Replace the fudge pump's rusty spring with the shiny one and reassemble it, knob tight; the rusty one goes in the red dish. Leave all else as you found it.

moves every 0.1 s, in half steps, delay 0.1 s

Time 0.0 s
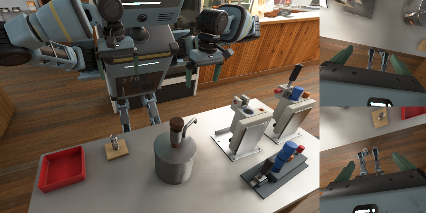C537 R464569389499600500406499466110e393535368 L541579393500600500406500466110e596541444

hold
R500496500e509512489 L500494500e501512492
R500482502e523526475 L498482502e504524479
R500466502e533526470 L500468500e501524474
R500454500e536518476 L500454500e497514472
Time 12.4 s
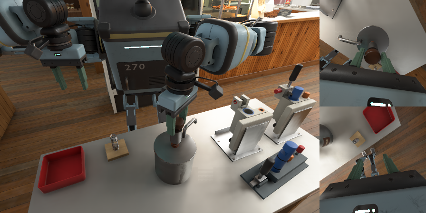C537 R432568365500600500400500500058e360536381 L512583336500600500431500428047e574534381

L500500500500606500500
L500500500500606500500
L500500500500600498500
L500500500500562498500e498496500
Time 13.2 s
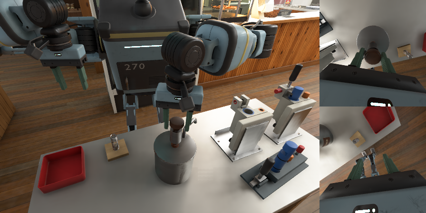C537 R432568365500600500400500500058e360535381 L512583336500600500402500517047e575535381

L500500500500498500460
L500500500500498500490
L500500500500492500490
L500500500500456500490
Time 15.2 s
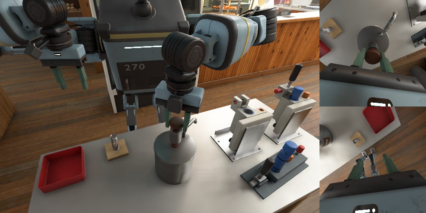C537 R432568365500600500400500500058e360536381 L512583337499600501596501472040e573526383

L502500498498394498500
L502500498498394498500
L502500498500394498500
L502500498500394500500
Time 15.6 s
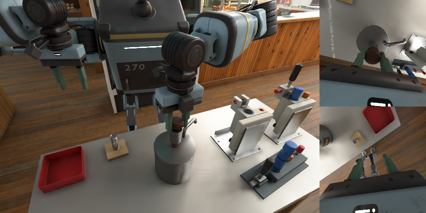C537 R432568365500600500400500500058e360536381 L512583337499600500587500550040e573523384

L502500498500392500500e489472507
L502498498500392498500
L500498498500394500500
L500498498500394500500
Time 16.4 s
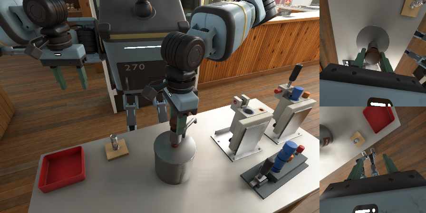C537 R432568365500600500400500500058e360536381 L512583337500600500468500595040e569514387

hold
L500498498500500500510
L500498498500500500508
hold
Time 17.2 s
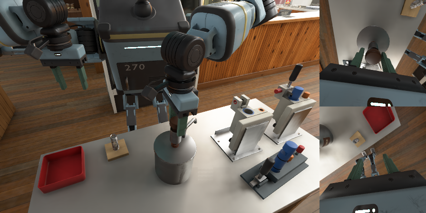C537 R432568365500600500400500500058e360536381 L512583336500600500473500596048e569514387

L500502500500602500500
L500502500500606498500
L500500502500608498500
L500500502500606500500
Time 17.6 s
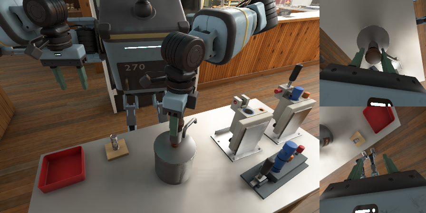C537 R432568365500600500400500500058e360536381 L512583336500600500547500588048e571519385

L502500500500606500500e506514495
L500500500500606498500
L498500500500606498500
L500502500502606500500
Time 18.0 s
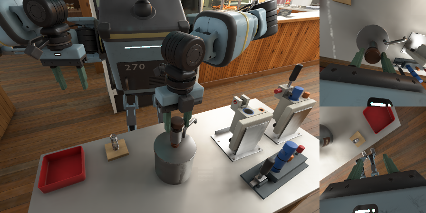C537 R432568365500600500400500500058e360536381 L512583337500600500596500528048e573522384

L502500500502606500500
L500500500500608500500
L500500500500608500500e502508498
L500502500500606500500
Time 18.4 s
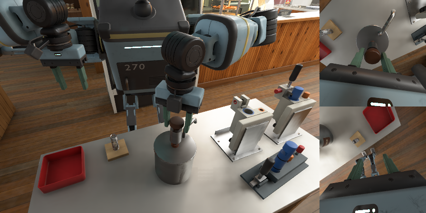C537 R432568365500600500400500500058e360536381 L512583337500600500586500449048e574527383

L500500500500606500500
L500500500500606500500
L500500500500606500500
L500500500500606500500
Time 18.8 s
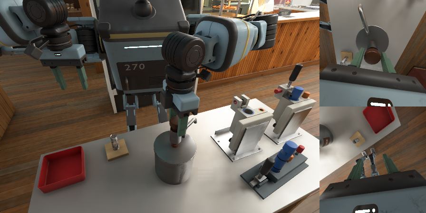C537 R432568365500600500400500500058e360536381 L512583336500600500524500403048e574530382

L500500500500606498500
L500500500500606498500
L500502500502608500500e500508496
L500502500502608500500
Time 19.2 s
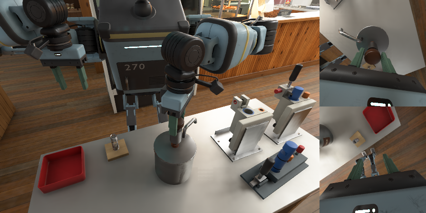C537 R432568365500600500400500500058e360536381 L512583336500600500456500410048e575533382

L500500500500606500500
L498500500500606500500
L500500500500606500500
L500500500500600498500
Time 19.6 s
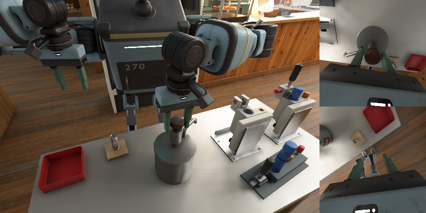C537 R432568365500600500400500500058e360536381 L512583336500600500402500479048e575535381

L500500500500562500500
L500500500500522500500
hold
L500500500500500500460
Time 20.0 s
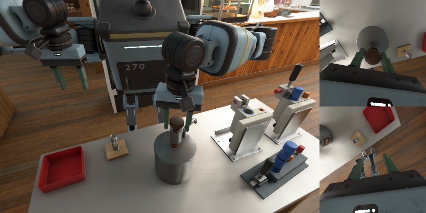C537 R432568365500600500400500500058e360536381 L512583336500600500402500517048e575537381

L500500500500500500460
L500500500500500500460
L500500500500500500490
L500500500500492500490
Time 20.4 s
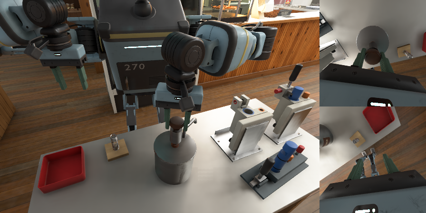C537 R432568365500600500400500500058e360536381 L512583336500600500402500518040e575537381

L500500500500454500490e500490502
L500500500500416500500
L500500500500398500500
L500500500500394500500
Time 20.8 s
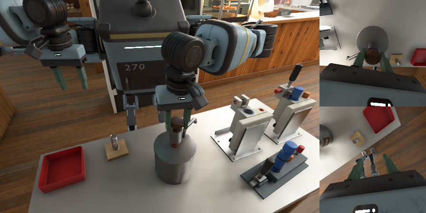C537 R432568365500600500400500500058e360536381 L512583336500600500403500475039e575535381

L500500500500392500500e498488500
L500500500500394500500
L500500500500394500500
L500500500498394500500e500486504
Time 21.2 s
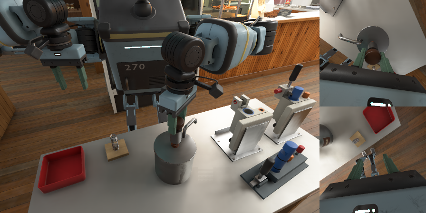C537 R432568365500600500400500500058e360536381 L512583336500600500450500413039e574533381

L500500500498392500500
L500500498498392500500
L500500498498394500500e496484502
L500500498498394500500
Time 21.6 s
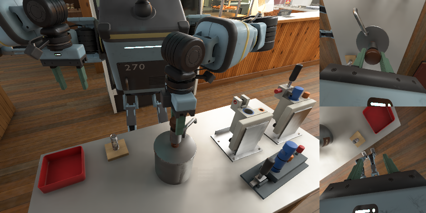C537 R432568365500600500400500500058e360536381 L512583337500600501528501404039e574531382

L500500498498394500500
L500500498498392500500
L500500498498392500500e499480506
L500500496498394500500
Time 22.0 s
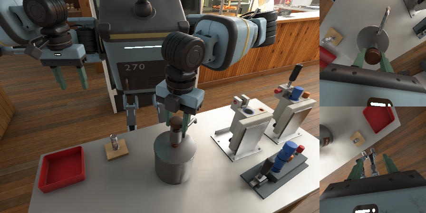C537 R432568365500600500400500500058e360536381 L512583337500600501589501454039e574528383

L500500496498394500500
L502500496498392500500
L502500496498392500500e492478505
L502500496500394500500
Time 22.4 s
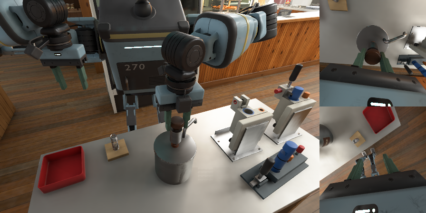C537 R432568365500600500400500500058e360536381 L512583337499600500595500532039e573524384

L502500496500394500500
L502500496498392500500
L502500496498392500500
L502500498500394500500e489474507
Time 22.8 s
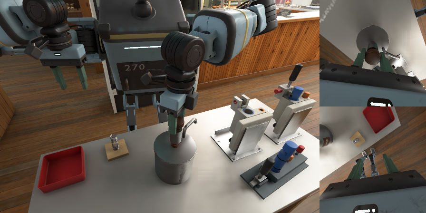C537 R432568365500600500400500500058e360536381 L511583337500600500543500590039e572520385

L502500498498394500500
L502500498498400500500
L502500498500438500500
L502500498500478500500
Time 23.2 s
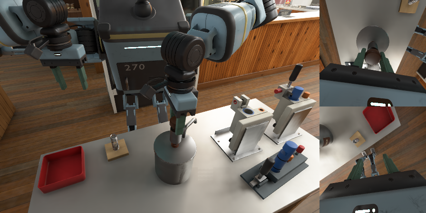C537 R432568365500600500400500500058e360536381 L511583337500600500476500597039e569515386

hold
hold
L502500498498500498510
L502500498498500498508
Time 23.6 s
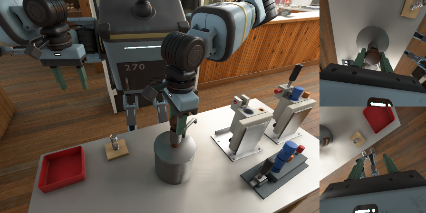C537 R432568365500600500400500500058e360536381 L511583337500600501467499594039e569515386

L502500498500502500500
L500500500
L500500502500524500500
L500500502500566500500
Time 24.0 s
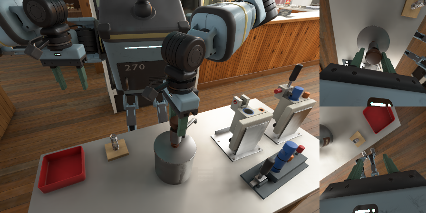C537 R432568365500600500400500500058e360536381 L512583336500600500469500595047e569514386

L500500500500596500500
L500500498500606498500
L500500500500606498500
L500502500500606500500
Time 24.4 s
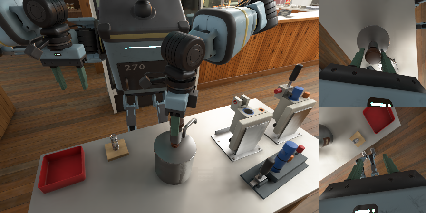C537 R432568365500600500400500500058e360536381 L512583336500600500538500592047e571518385

L500502500502606500500e504514496
L500500500500606498500
L500500500500608498500
L500500502502608500500
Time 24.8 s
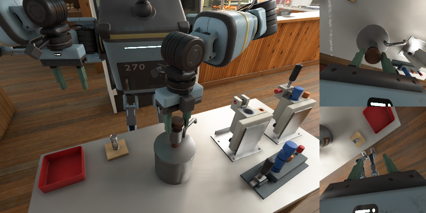C537 R432568365500600500400500500058e360536381 L512583336500600500593500537047e572522384

L500500500502606500500
L500500500500606500500
L500502500500606500500
L500502500500606500500e504512498
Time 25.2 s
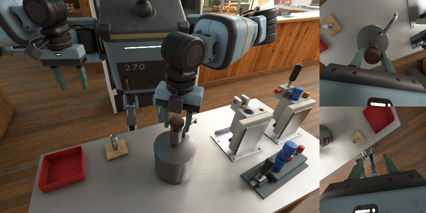C537 R432568365500600500400500500058e360536381 L512583336500600500595500468047e573527383

L500500500500606500500
L500500500500606500500
L500502500500606500500
L500500500500608500500
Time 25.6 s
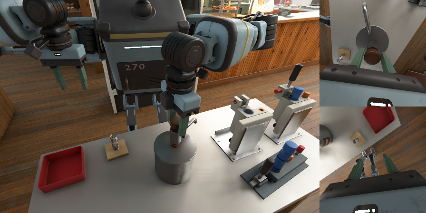C537 R432568365500600500400500500058e360536381 L512583336500600500534500406047e574530382

L500500500502608498500
L500500500502606498500e498506498
L500500500500606500500
L500500500500606500500
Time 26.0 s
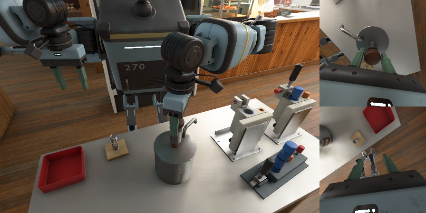C537 R432568365500600500400500500058e360536381 L512583336500600500465500406047e574532382

L500500500500606500500
L500500500502608500500
L500500500502608500500
L498502500500606500500e498502498
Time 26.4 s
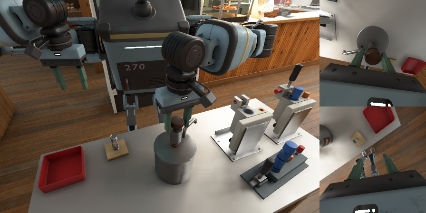C537 R432568365500600500400500500058e360536381 L512583336500600500405500470047e575535381

L500500500500582500500
L500498500500540500500
hold
hold
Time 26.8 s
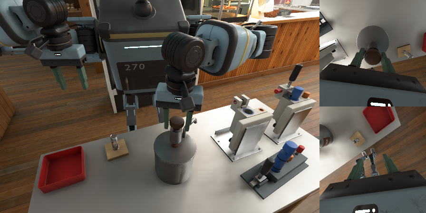C537 R432568365500600500400500500058e360536381 L512583336500600500402500517047e575536381

L500500500500500500460
L500500502500500500460
L500500500500500500460
hold
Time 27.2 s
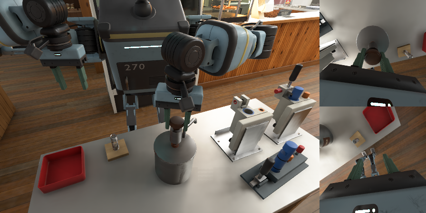C537 R432568365500600500400500500058e360536381 L512583336500600500402500517040e574536381

L500500500500476500500
L500500500500432500500
L500500500500404500500
L500500500500396500500
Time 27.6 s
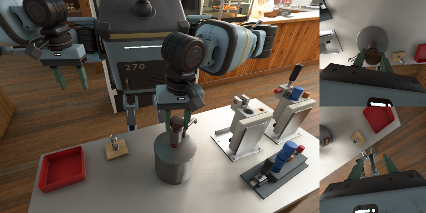C537 R432568365500600500400500500058e360536381 L512583336500600500401500485039e574535381

L500500500498392500500
L500500500498392500500e502486502
L500500500500394500500
L500500500500394500500
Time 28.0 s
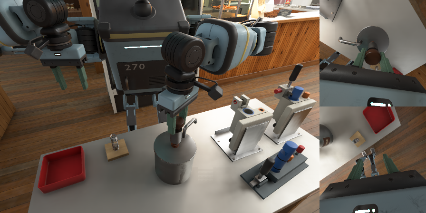C537 R432568365500600500400500500058e360536381 L512583336500600500434500424039e574534381

L500500500498392500500e500486504
L500500498498392500500
L500500498498394500500
L500500498498394500500
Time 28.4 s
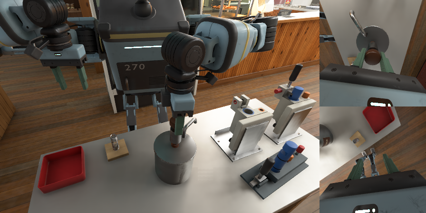C537 R432568365500600500400500500058e360536381 L512583337500600501519501402039e574531382

L500500498498394500500e496484502
L500500498498394500500
L500500496498392500500
L500500496498392500500e494478505
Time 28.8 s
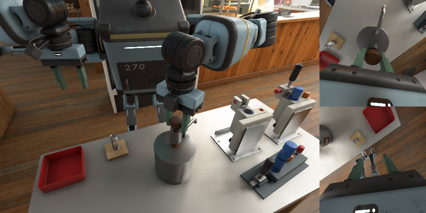C537 R432568365500600500400500500058e360536381 L512583337500600501584501445039e574528383

L500500496498394500500
L500500496498394498500
L502500496498394498500
L502500496498392500500
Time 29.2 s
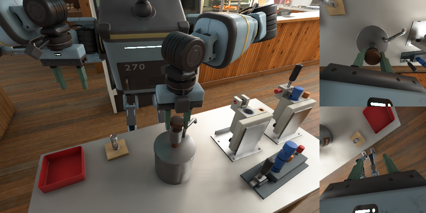C537 R432568365500600500400500500058e360536381 L512583337499600501598500522039e573524384

L502500496498392500500
L502500496500394498500e491472509
L502500496500394500500
L502500496498392500500
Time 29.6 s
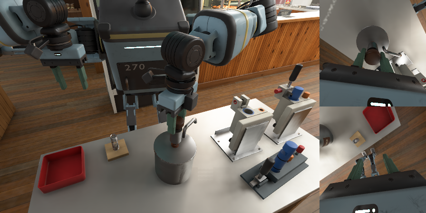C537 R432568365500600500400500500058e360536381 L511583337499600500552500585039e572520385

L502500498500392498500
L502500498500394500500
L502500498498418500500
L502500498500460500500
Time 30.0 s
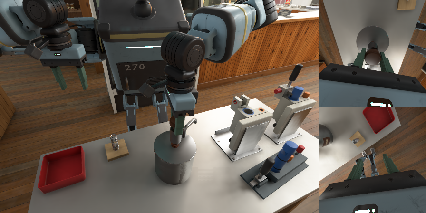C537 R432568365500600500400500500058e360536381 L511583337500600500477500597039e570516386

hold
hold
L502500498500500500510
L502500498498500500508
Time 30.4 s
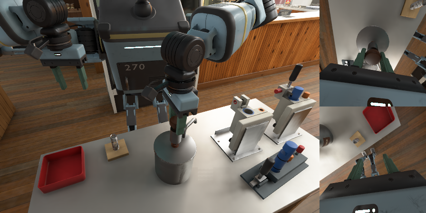C537 R432568365500600500400500500058e360536381 L511583337500600500467499594039e569515386

hold
hold
L500498500500508498500
L500500500502546498500
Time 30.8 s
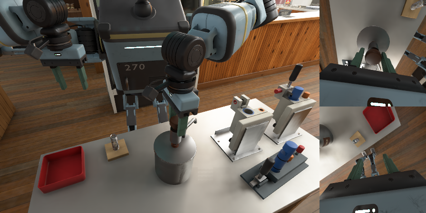C537 R432568365500600500400500500058e360536381 L512583336499600500467500594047e570515386

L500500500502584500500
L500502500500602500500
L500500502500606500500
L500502502500608500500e506514495
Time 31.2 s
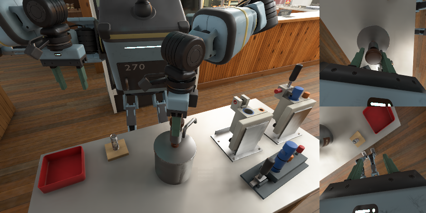C537 R432568365500600500400500500058e360536381 L512583336500600500528500596047e571518385

L502500500500606500500
L500500500500606498500
L500500500500606498500
L500502500500606500500
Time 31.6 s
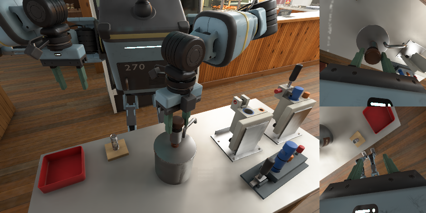C537 R432568365500600500400500500058e360536381 L512583337500600500589500546047e572522384

L500502500502608500500
L500500500500606500500
L500500500500606500500
L500500500500606500500e502508498
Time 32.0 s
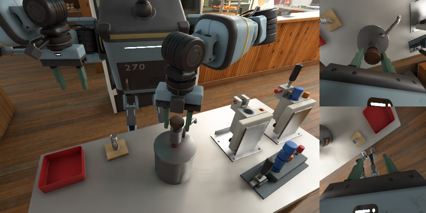C537 R432568365500600500400500500058e360536381 L512583336500600500595500468047e574527383

L500500500500606500500
L500500500500606500500
L500502500500606498500
L500500500500608498500
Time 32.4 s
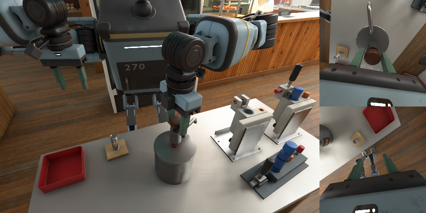C537 R432568365500600500400500500058e360536381 L512583336500600500543500410047e574529382

L500500500502608500500
L500502500502606500500
L500500500500606500500
L500500500500606500500e502506498
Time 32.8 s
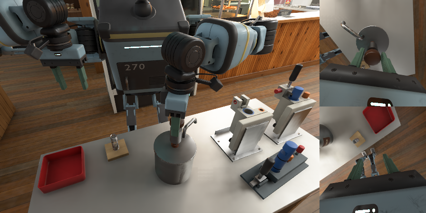C537 R432568365500600500400500500058e360536381 L512583336500600500465500406047e574533382

L500500500500606500500
L498500500500606500500
L500500500500608500500
L500500500500608498500
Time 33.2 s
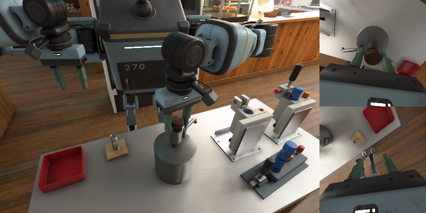C537 R432568365500600500400500500058e360536381 L512583336499600500408499460047e575535381

L500502500500600498500
L498500500502562500500
hold
L500500500500502500500
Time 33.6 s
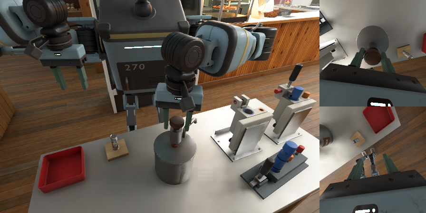C537 R432568365500600500400500500058e360536381 L512583336500600500401500516047e574537381

L500500500500500500460
L502500500500500500460
L500500500500500500460
L500500500500500500490
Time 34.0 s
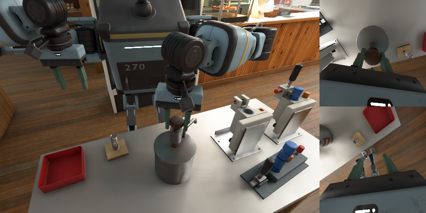C537 R432568365500600500400500500058e360536381 L512583336500600500402500517040e574537381

L500500500500492500490
L500500500500454500490e502488504
L500500500500416500500
L500500500500398500500
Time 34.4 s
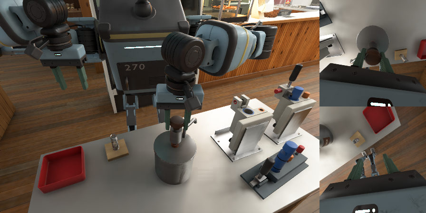C537 R432568365500600500400500500058e360536381 L512583336500600500400500494040e574536381

L500500500498394500500
L500500500498394500500
L500500500500394500500e500488502
L500500500498392500500
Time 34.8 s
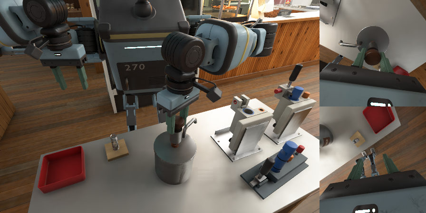C537 R432568365500600500400500500058e360536381 L512583336500600500434500425040e574534381

L500500500498392500500
L500500500498394500500e500486504
L500500498498394500500
L500500498498394500500
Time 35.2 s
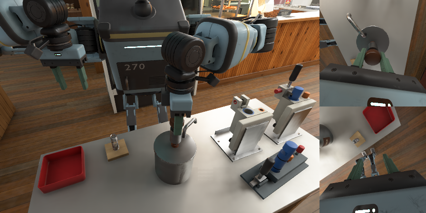C537 R432568365500600500400500500058e360536381 L512583337500600501509501400040e574531382

L500500498498394500500
L500500498498392500500e498484504
L500500498498392500500
L500500498498394500500
